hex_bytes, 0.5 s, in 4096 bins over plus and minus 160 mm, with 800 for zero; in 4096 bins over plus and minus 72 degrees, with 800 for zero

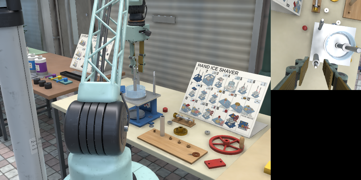R 1 437 1527, 0 100 0, -69 0 -72, 44. Base. Camera 686, -1 35 94, 100 3 0

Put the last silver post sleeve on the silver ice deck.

9AE8E7486800800800BFE800800800
